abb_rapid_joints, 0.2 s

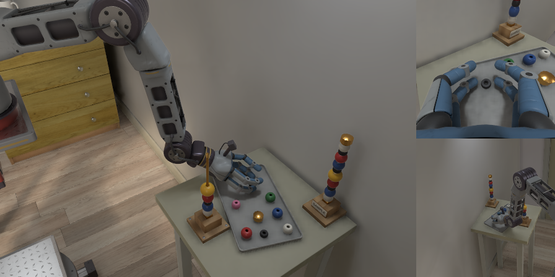R joints 35 73 98 0 -53 90, 798 -424 39, 73 -51 -47, -57 -82 0, 32, tips 18 -24 147, 18 24 147, -18 25 147, -18 -24 147. Torso joints 552. Camera 297 -957 761, 42 66 -62, 84 -54 0
MoveAbsJ [35.0,72.7,97.7,-0.1,-52.7,90.0], vmax, fine, tool0;
g_MoveTo 32.3;
Set_thumb [18.4,-24.0,147.1];
Set_index [18.4,24.2,146.8];
Set_middle [-18.4,24.6,146.9];
Set_ring [-18.4,-23.8,147.0];
Set_torso [552.4];

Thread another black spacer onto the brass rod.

MoveAbsJ [35.0,73.6,97.0,-0.1,-52.9,90.0], vmax, fine, tool0;
g_MoveTo 23.2;
Set_thumb [18.4,-18.0,147.1];
Set_index [18.4,19.2,146.8];
Set_middle [-18.4,18.6,147.0];
Set_ring [-18.4,-17.8,147.0];
